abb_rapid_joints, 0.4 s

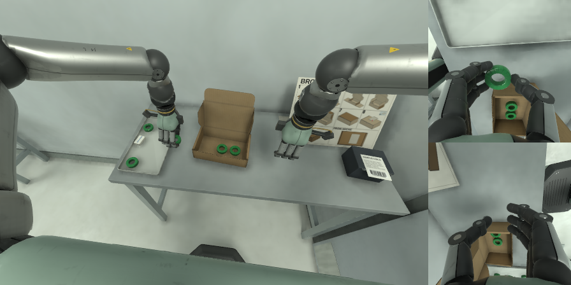R joints 119 39 -118 118 -70 7 -7, 503 -194 156, 14 -2 -99, -98 12 -14, 27, tips 0 -23 145, 23 22 146, 0 21 146, -23 21 147. L joints 109 36 -118 99 -72 11 -38, 546 223 101, 0 2 -100, 99 -15 0, 43, tips 0 28 144, 23 -21 145, 0 -33 147, -23 -26 146. Torso joints 698. Base. Camera 131 9 618, 62 7 -78, 12 -99 0
T_ROB_R: MoveAbsJ [119.4,38.9,-118.3,118.1,-70.3,7.3,-6.6], vmax, fine, tool0;
T_ROB_R: g_MoveTo 26.7;
T_ROB_R: Set_thumb [0.0,-23.0,144.6];
T_ROB_R: Set_index [23.0,21.5,146.4];
T_ROB_R: Set_middle [0.0,21.4,146.1];
T_ROB_R: Set_ring [-23.0,21.4,146.7];
T_ROB_L: MoveAbsJ [108.9,36.4,-118.1,99.3,-71.8,11.5,-37.7], vmax, fine, tool0;
T_ROB_L: g_MoveTo 43.3;
T_ROB_L: Set_thumb [0.0,28.4,144.2];
T_ROB_L: Set_index [23.0,-20.6,145.1];
T_ROB_L: Set_middle [0.0,-32.7,146.9];
T_ROB_L: Set_ring [-23.0,-26.0,145.6];
Set_torso [697.6];
Set_base [0.0,0.0,0.0];

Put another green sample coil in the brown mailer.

T_ROB_R: MoveAbsJ [119.2,38.8,-118.4,117.9,-70.2,7.2,-6.7], vmax, fine, tool0;
T_ROB_R: g_MoveTo 27.3;
T_ROB_R: Set_thumb [0.0,-23.5,144.7];
T_ROB_R: Set_index [23.0,21.9,146.5];
T_ROB_R: Set_middle [0.0,21.7,146.2];
T_ROB_R: Set_ring [-23.0,21.9,146.4];
T_ROB_L: MoveAbsJ [109.1,20.8,-116.5,93.1,-70.2,16.2,-24.3], vmax, fine, tool0;
T_ROB_L: g_MoveTo 28.4;
T_ROB_L: Set_thumb [0.0,11.5,139.5];
T_ROB_L: Set_index [23.0,-18.2,144.6];
T_ROB_L: Set_middle [0.0,-14.6,142.9];
T_ROB_L: Set_ring [-23.0,-18.4,143.7];
Set_torso [698.8];
